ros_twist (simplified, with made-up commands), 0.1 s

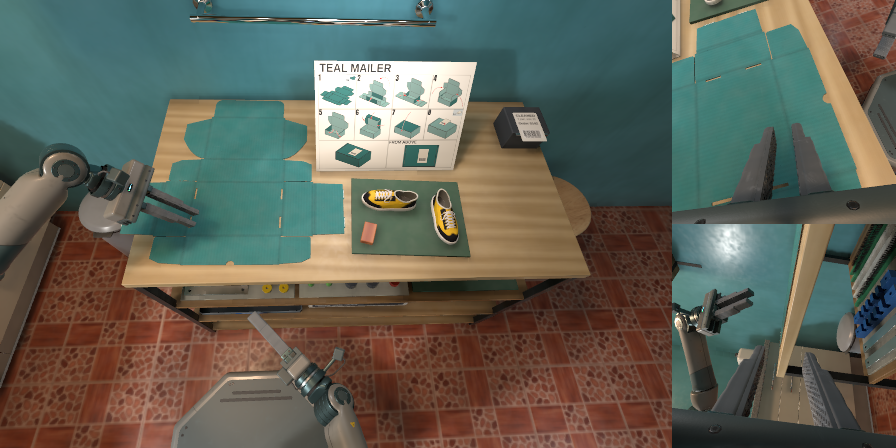R 354 -72 2, 72 70 0, 0 0 -100, 45. L 582 85 104, -1 -62 -78, -99 13 -9, 20. Base. Camera 190 -222 830, 45 -5 -89, -3 -100 4

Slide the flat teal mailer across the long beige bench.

right_twist: {linear: {x: 0.000, y: 0.000, z: 0.000}, angular: {x: 0.00, y: 0.00, z: 0.00}}
right_gripper: {position: 0.045}
left_twist: {linear: {x: 0.076, y: -0.153, z: -0.113}, angular: {x: -0.20, y: 0.19, z: 0.18}}
left_gripper: {position: 0.016}
cmd_vel: {linear: {x: 0.000, y: 0.000}, angular: {z: 0.00}}
